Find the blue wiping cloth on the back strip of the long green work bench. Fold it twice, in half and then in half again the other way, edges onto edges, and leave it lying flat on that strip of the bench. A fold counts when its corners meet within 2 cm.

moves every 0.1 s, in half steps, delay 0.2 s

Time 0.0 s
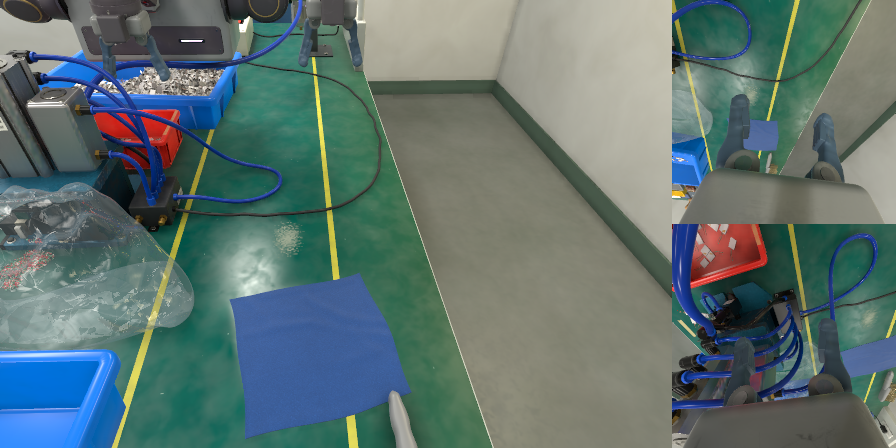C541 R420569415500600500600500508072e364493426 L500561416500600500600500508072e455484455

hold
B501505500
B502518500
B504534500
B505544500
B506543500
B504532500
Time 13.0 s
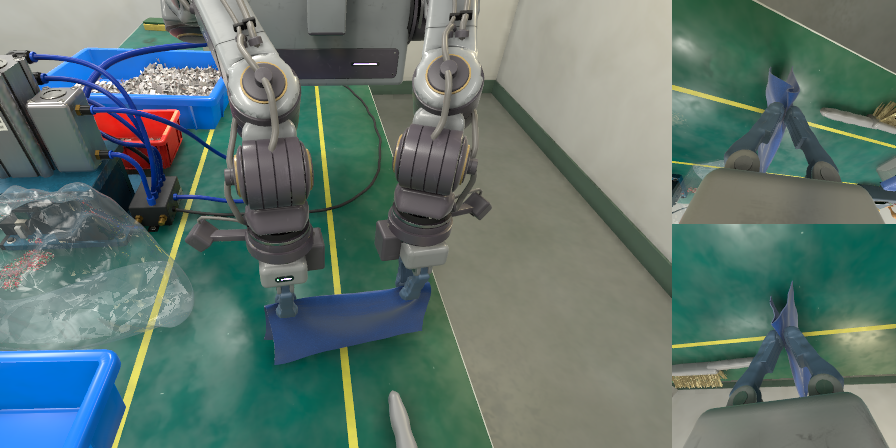C541 R491599324501600494482507598002e464520380 L528600330501600493518493402002e537515390

R563500511486512498500 L566500500486512498500
R539504507492508498500 L540502499
hold
hold
R500500500
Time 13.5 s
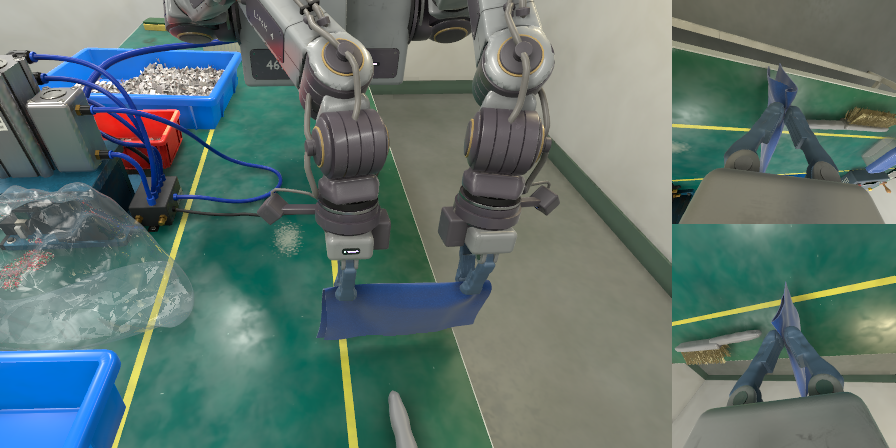C541 R507597326501598483492517598002e473520385 L545597330501598483508483402002e542509392

hold
hold
hold
hold
hold
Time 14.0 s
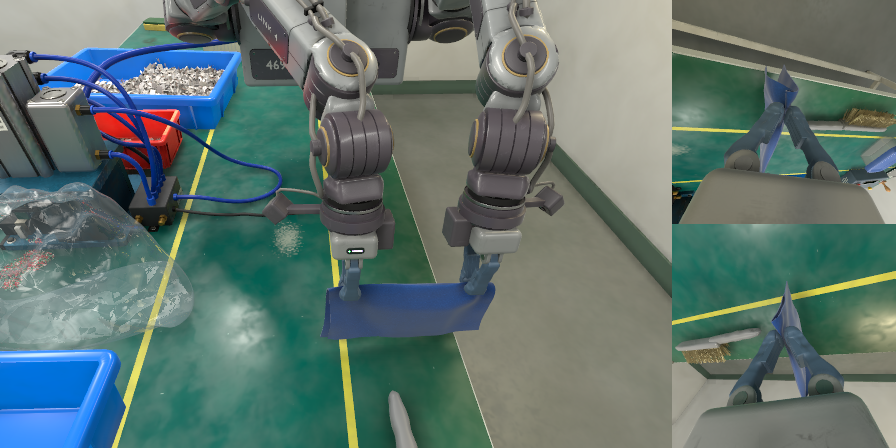C541 R508597327501598482493518598002e473520385 L546597329501598482508482402002e543509392

hold
hold
hold
hold
hold
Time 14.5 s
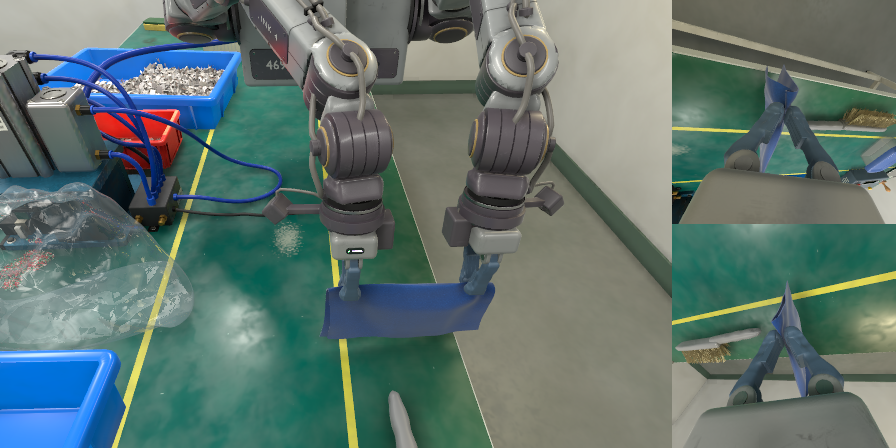C541 R508597327501598482493518598002e473520385 L546597329501598482508482402002e543509392

hold
hold
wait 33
R499510513492500498500e491490500 L499510513492500498500e498490508
R496522527483500499500e485478504 L498522528483500499500e497480516
R495538548472500498500e479472503 L495538548472500498500e496472522
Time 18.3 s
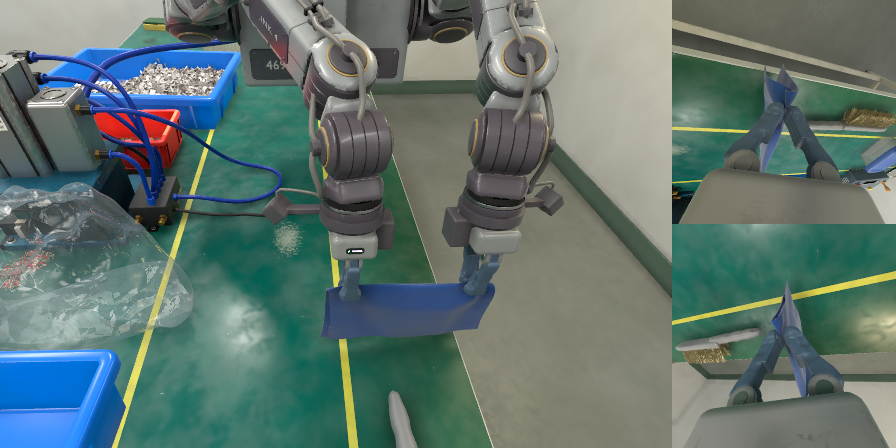C541 R508597327501598482493518598002e473520385 L546597329501598482508482402002e543509392

R493550563464500497500e478478499 L495552564464500497500e502474519
R494560570460500497500e484494492 L494562570460500495500e510486507
R493564572458500496500e494516489 L493566572459500494500e517506492
R495564568457500498500e509536484 L493564567457500493500e514524480
R495560564458500496500e520554485 L495560564456500495500e508544468
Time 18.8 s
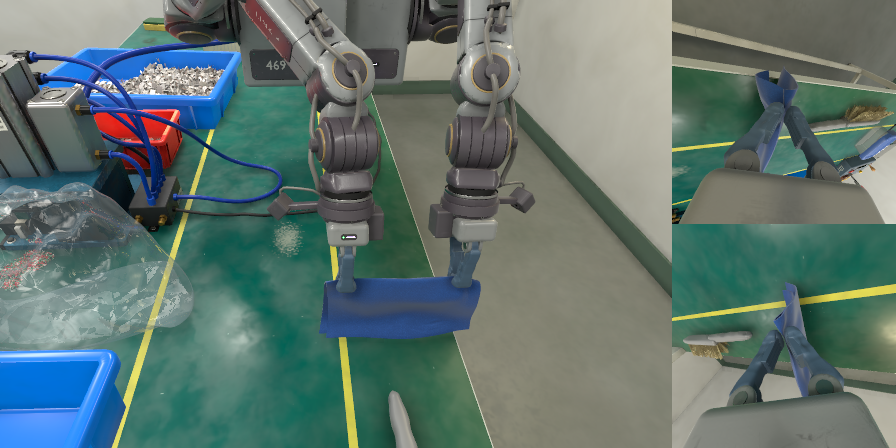C541 R507606336503593463494537593002e469516385 L545606339502593463508463407002e543505395

R497552560458498496500e530566487 L494552561458500496500e504556462
R496544556460498495500e535572492 L496542557461500498500e503568460
R497532549466498498500e535570496 L494532550469500497500e504570462
R499522541475500497514e532560502 L494522541475502497514e499568469
R499512526485500500500e522540504 L495512524483502499500e498548479
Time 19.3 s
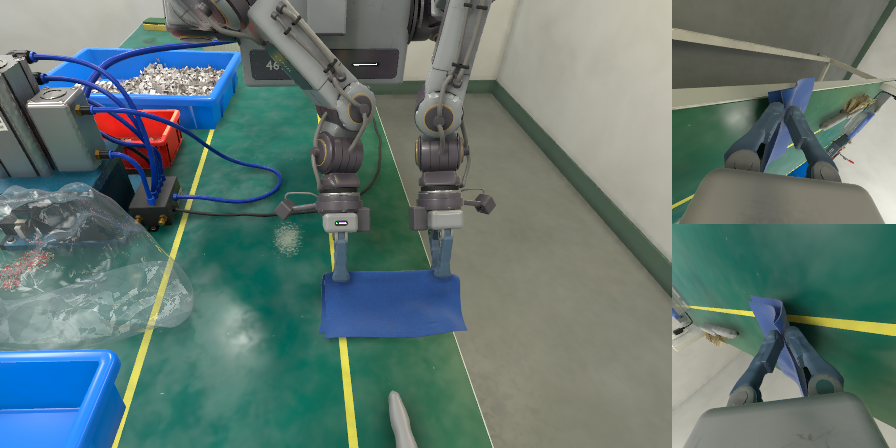C541 R506618350504578437495563577002e473526382 L544618353505578437506437423002e545514389

R499506513 Le496526489
L499500502
hold
R500500500500500500500
R501500503 L499500502
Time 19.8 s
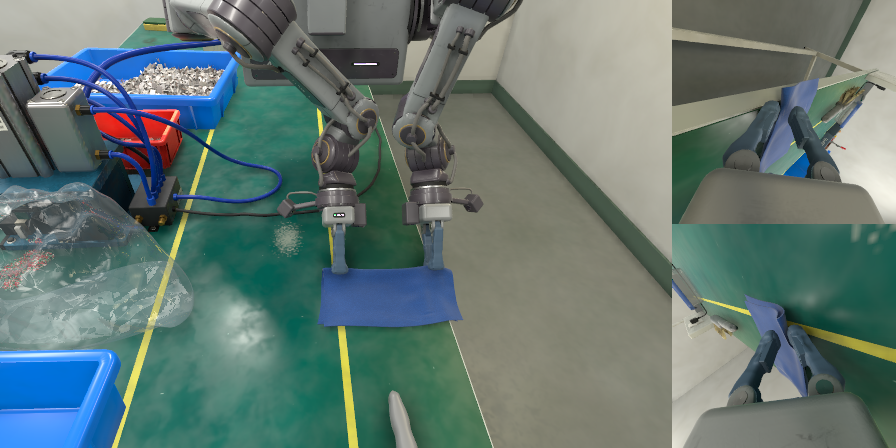C541 R505621355505570429495572570014e477534382 L544621358505570428505428431015e545522385

R499490513504500500500e491494496 L499490511504500500500
R498474523511500501500e478484490 L498476523511500501500
R495444535519500502500 L499446535522498504500
R492416541528500502503 L504422539533496509504e579382567
R484404535534500502500e429400501 L513418534547488526500e644382593
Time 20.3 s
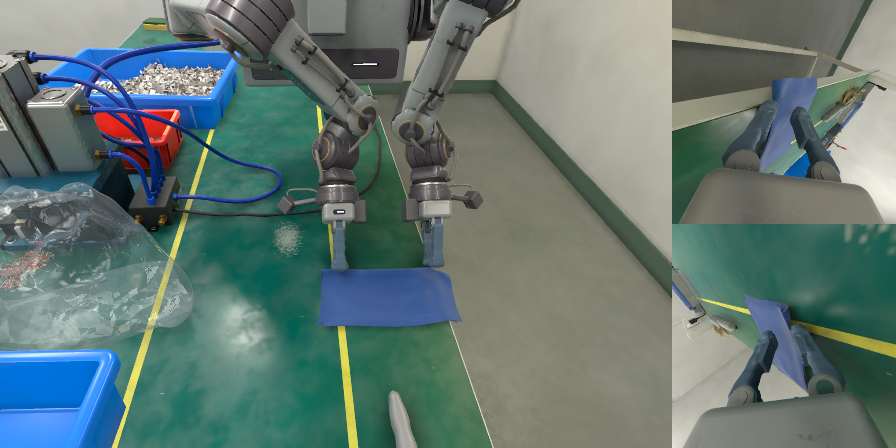C541 R505619357505571430495570571016e476533382 L543619360505571430505430429016e545520386

R477408527538500504504e417402504 L519434526558480546507
R470430513538500504500 L524462511560472565500
R466450502534500502503 L527488495558468575504
R460470491530500503500 L533512482554464578500
R457480483527500504500 L536528475553462577505
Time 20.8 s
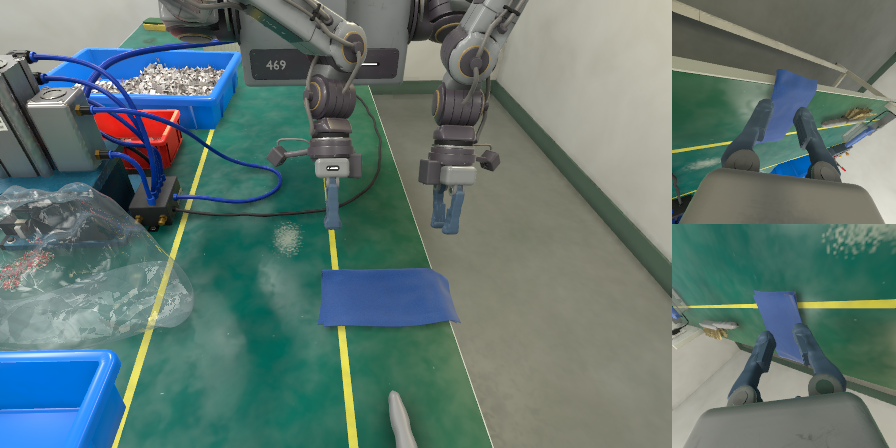C541 R502602364504585448494552585020e461516381 L547606366494590457526460412023e572501402

R455484477525500503500 L539538472553460575500
R452486476525500503503 L538544469554462573504
R446484473525500503500 L535546468557464572500
R442480473527500504500 L530546468557466572505
R442472473525500503500 L523542469560466571500
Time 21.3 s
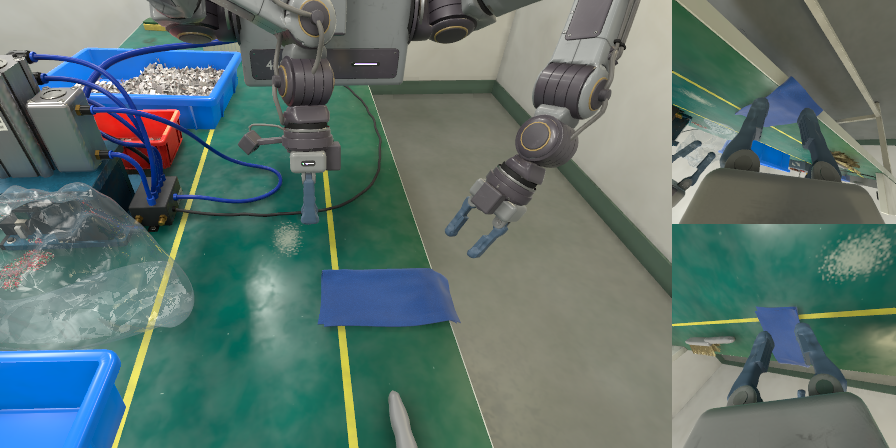C541 R493597361503594466493534594026e445513380 L554611361451586487556520420035e597517406

R440466477525500503503 L516538470560466571505
R439460479525500503500 L510532474560466571500
R439458481525500503500 L505528476558466571504
R442456482523500502500 L501524478557466568500
R448458485519500502500e469492514 L498522481552468564500
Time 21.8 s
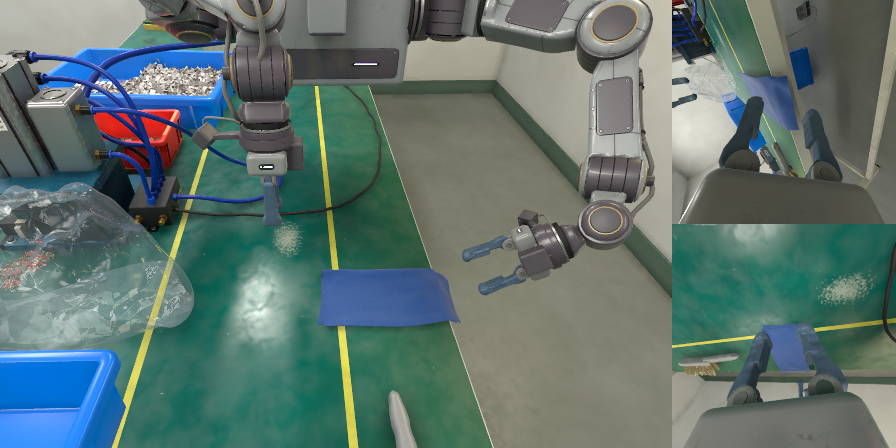C541 R480591356501599485492515599029e432511382 L558620354415552502546577456045e602548403

R455462488514502502500 L496518485543472555500
R465470490513502501500 L494514489533478544500
R478482494 L495506491520486529500
hold
L497500497
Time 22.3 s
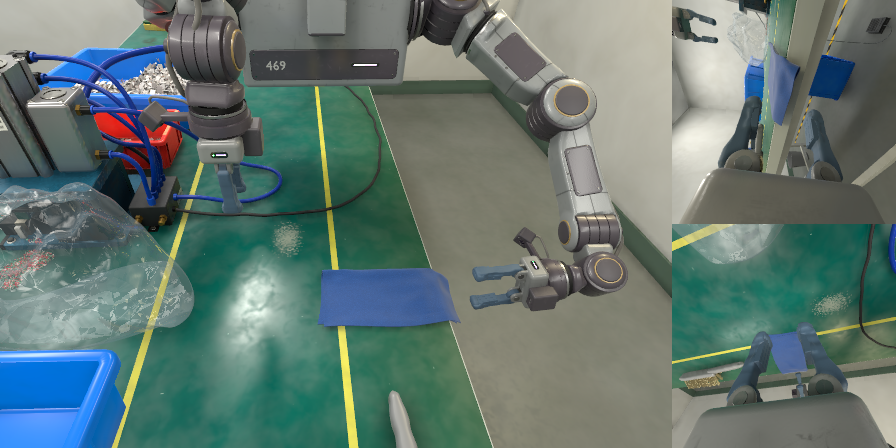C541 R469582353500600498493502600029e425509385 L558624351401513495513599496048e596576406

hold
hold
hold
hold
hold
L498500499
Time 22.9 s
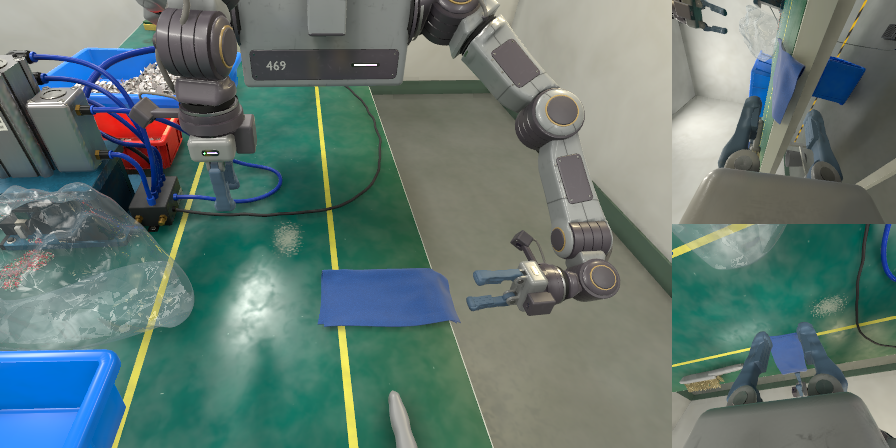C541 R468581353500600500493500600029e425508385 L558624350401507492507600500048e594579407

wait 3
L488500497
L476500491
L458500487
L447502487
L450502490
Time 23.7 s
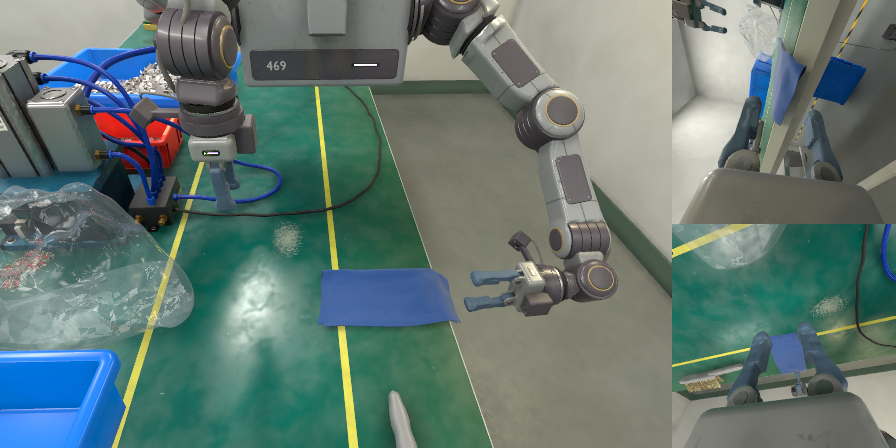C541 R468581353500600500493500600029e425508385 L556624349401507492507600500048e593579406

L460500495
L477498498
hold
hold
L500500500500500500460
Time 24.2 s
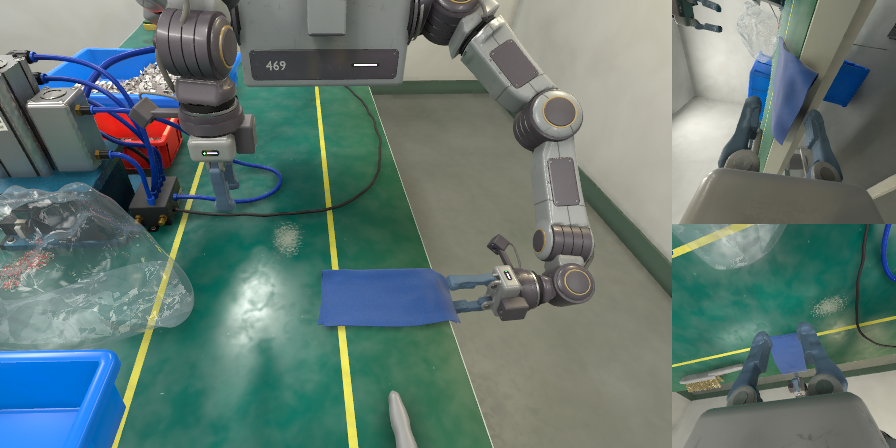C541 R468581353500600500493500600029e425508385 L547625348401507492507600500048e592579405

L500500500500500500460
L500500500500500500460
L500500500500500500460
L500500500500500500464
hold
